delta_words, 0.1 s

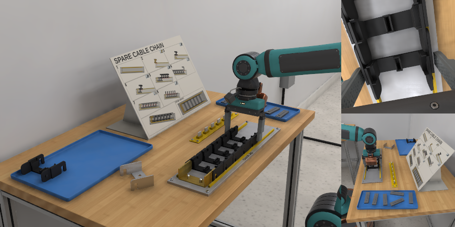R 226 618 1362, -5 99 -9, -83 1 56, 103. Camera 1504, -1 37 93, 100 2 0

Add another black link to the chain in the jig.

R right 0 tipaway 0 open 5
